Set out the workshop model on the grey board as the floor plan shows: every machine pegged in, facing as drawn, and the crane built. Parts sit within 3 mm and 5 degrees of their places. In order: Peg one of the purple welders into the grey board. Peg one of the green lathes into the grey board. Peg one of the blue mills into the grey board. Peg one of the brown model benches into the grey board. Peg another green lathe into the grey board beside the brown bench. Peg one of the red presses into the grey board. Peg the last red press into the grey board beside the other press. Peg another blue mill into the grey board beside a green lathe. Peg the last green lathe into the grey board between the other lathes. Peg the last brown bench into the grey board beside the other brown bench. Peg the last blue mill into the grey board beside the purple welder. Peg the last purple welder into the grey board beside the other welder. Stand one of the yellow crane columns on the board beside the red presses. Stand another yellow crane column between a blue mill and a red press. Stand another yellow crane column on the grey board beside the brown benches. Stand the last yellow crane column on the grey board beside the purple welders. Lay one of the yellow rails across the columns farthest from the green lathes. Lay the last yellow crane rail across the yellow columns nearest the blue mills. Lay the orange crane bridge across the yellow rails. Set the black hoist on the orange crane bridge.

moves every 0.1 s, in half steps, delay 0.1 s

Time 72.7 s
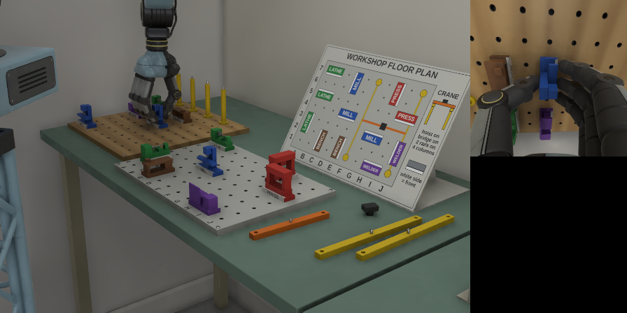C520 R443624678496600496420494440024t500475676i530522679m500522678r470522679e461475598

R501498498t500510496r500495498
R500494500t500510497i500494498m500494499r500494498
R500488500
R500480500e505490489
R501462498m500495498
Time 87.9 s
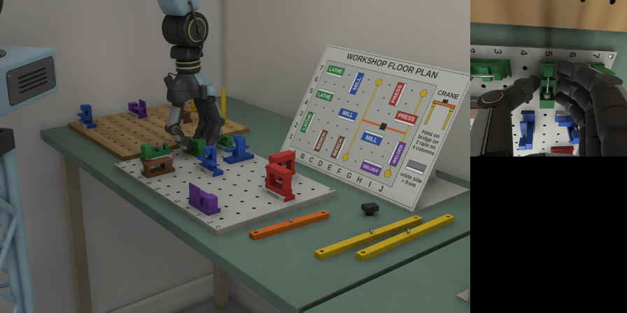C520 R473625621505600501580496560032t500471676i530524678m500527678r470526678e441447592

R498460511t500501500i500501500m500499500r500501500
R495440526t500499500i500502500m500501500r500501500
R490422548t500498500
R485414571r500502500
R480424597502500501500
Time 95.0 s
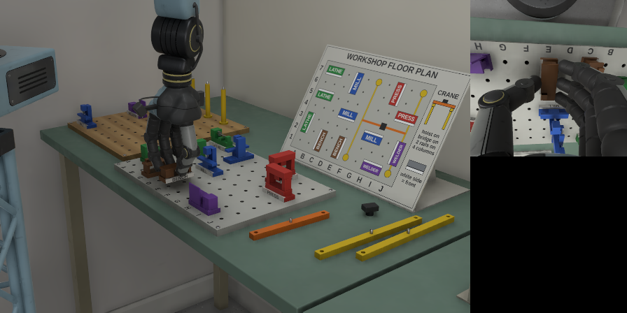C520 R467621571494600505440493580022t500477676i530522678m500522678r470522678e466438549

R499512502
R500512500
R500510500
R500506500
R500502500
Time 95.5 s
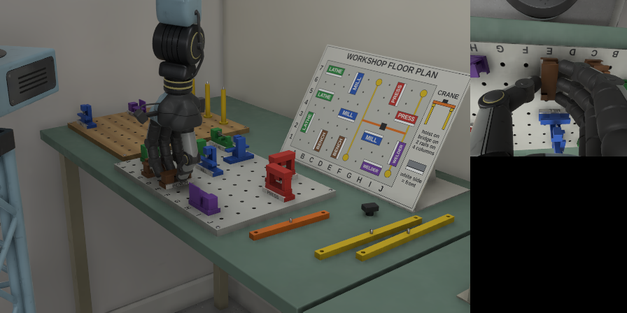C520 R467624571494600505440492580022t500477676i530522678m500522678r470522678e467440552

Rt500509497i500494498m500495498r500495499
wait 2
R500500500t500505499i500497499m500497499r500497499
R500498500t500501500i500500501m500500501r500499500
Rt500499500i500501500m500501500r500501500
Ri500501500
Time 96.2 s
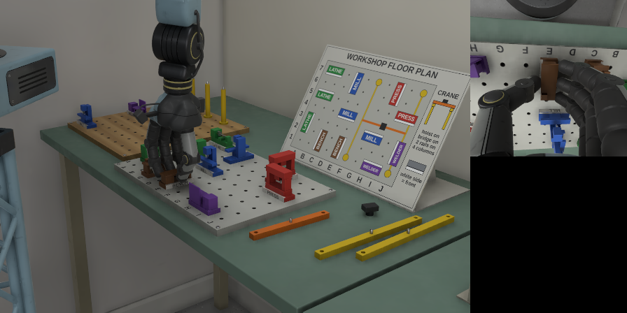C520 R467624571494600505440493580023t500477676i530523679m500523678r470522678e467440552

Rt500499499i500501499m500501499r500501499
Rt500499500i500502500m500501500r500501500
Rt500495500i500505500m500505500r500505500
Rt500493500i500505500m500505500r500505500
R500496500t500494500i500503500
R500486500t500497500
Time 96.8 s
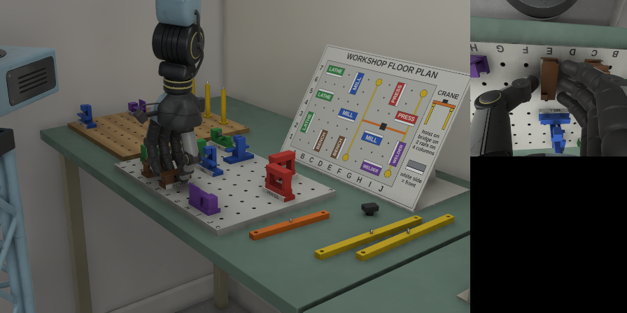C520 R467623571494600505440493580035t500470676i530528678m500528678r470528678e467439551

R498470503500498500500
R492452509500496500500
R483446522500490500500i500501500r500501500
R473454542500482500500
R459470564500474500500
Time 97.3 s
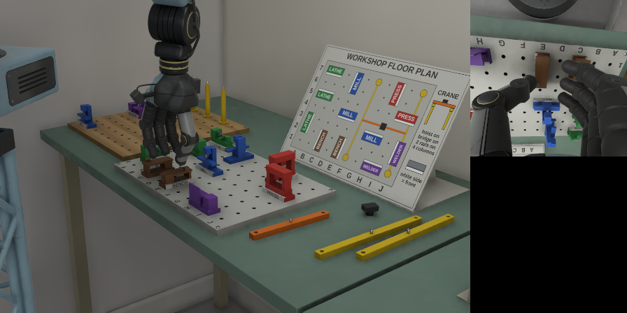C520 R463612576494600505434493575036t500469676i530529678m500529678r470529678e459430546

R443486584500466500500
R434496598500460500500
R430500605500458500500
R428500606500456500500
R428500606500456500500
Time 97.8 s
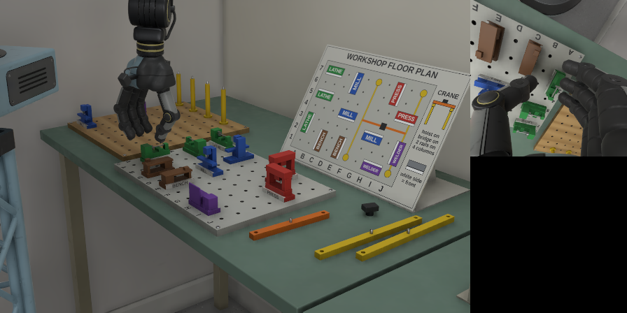C520 R445610602494600502411494545036t500469676i530529678m500529678r470529678e450431563

R427500608500456500500
R427500608500456500500
R429500606502456501500e494532553
R429500606502456501500e495534552
R429500606502456501500e492538557
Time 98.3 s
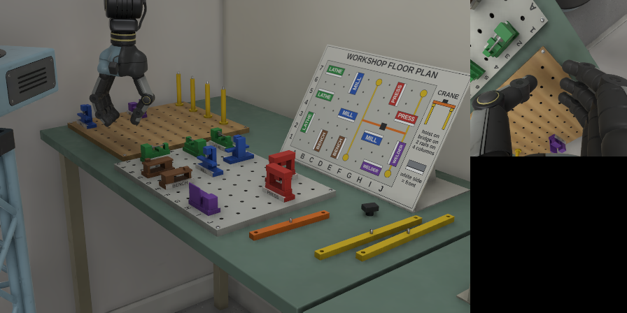C520 R425610631494600498400494504036t500469676i530529678m500529678r470529678e446439579

R427500608503456499500e490542560
R427500608503458499500
R428500606502458501500
R430500605503456499500
R432500601503458499500
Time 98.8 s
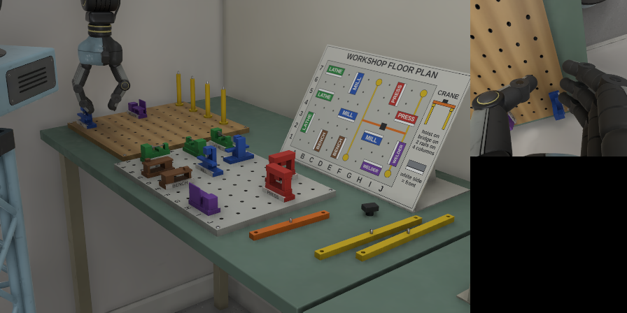C520 R405610660495600496407494463036t500469676i530529678m500529678r470529678e443452596

R437500590503464499500
R450500573503470499500
R466502549500478500500
R479508529502488501500
R492514516503496499500
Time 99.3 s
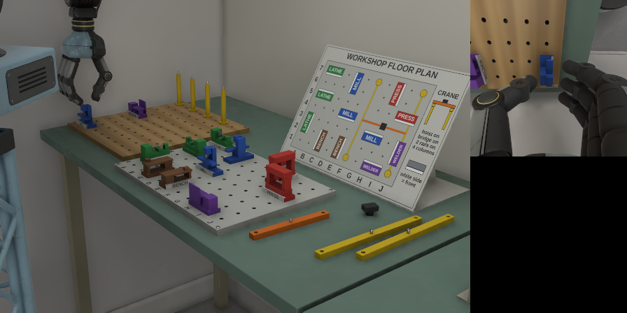C520 R393611678496600495419494441036t500469676i530529678m500529678r470529678e438462607

R498518503
R500514500
R500506500
hold
hold
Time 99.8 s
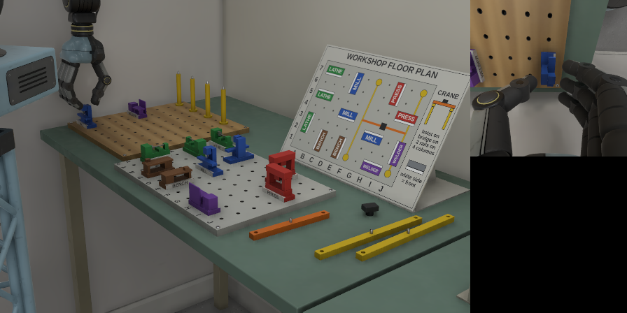C520 R393614679496600496420494441036t500469676i530529678m500529678r470529678e438464608

hold
R501504498
R498512499
R498522499
R500530500t500502500i500498500m500499500r500498500
R500534500t500505500i500495500m500496500r500495500
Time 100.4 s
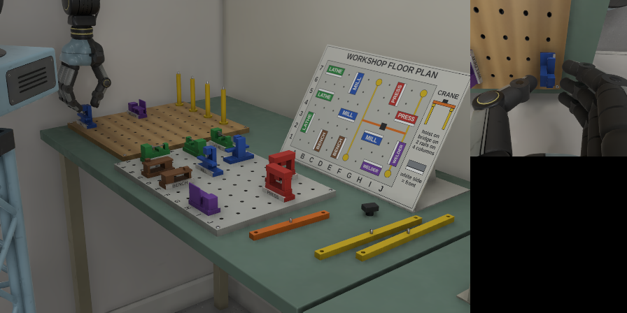C520 R393617678496600496420494441036t500469676i530529678m500529678r470529678e437467610

R500532500t500505500i500495500
R500522500t500505500i500495500m500496500r500495500
R498514499t500505500i500495500m500496500r500495500
Rt500505500i500495500m500496500r500495500
R500502500t500501500i500495500m500496500r500495500
